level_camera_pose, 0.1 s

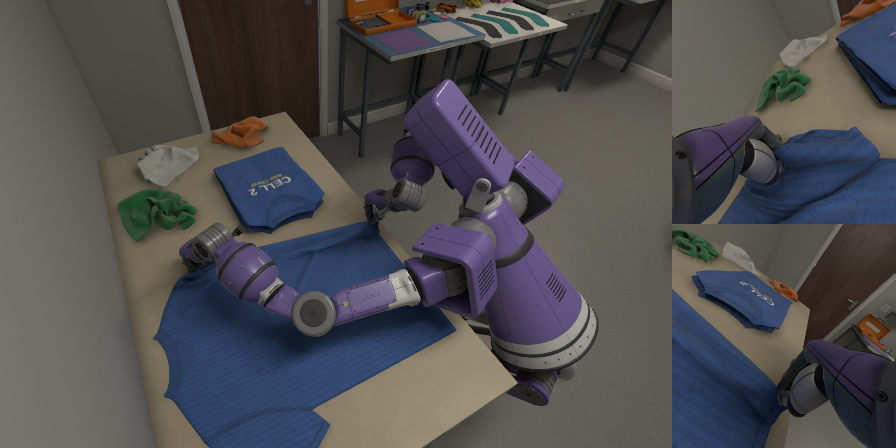R 125 836 805, -3 100 5, -48 -6 87, 0, tips 14 45 121, 19 59 125, 5 58 124, -12 54 122. L -354 878 656, -2 100 1, 83 2 -56, 0, tips 12 -58 117, 25 -58 126, 5 -63 129, -13 -51 122. Base. Camera 1697, 1 73 69, 100 -2 0
R531709451497600505452494587000t500500500i500500500m500500500r500500500 L412719414498600501583502444000t500500500i500500500m500500500r500500500 B500500500

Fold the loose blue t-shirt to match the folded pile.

R532709451497600505452494587000t506528484i501479491m500491496 L411718414498600501584502445000t507482488i494523489m500520490
